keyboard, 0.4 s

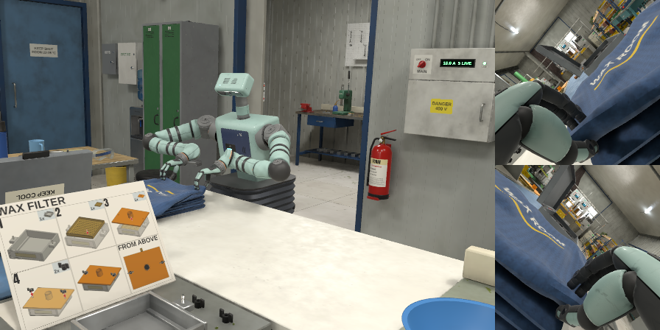R -359 501 2170, -31 88 -35, -59 -47 -66, 20, tips 13 23 105, 18 56 105, 3 56 105. L -191 500 2010, -31 88 -35, 59 47 66, 20, tips 12 -23 104, 18 -56 105, 4 -56 105. Base. Camera 1386, 1 19 98, 100 -3 0

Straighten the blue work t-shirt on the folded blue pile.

R> d2 w3 z10 thumb 0 -4 0 index 0 5 0 middle 0 5 0 L> d2 r1 w3 z11 thumb 0 4 0 index 0 -3 0 middle 0 -5 0
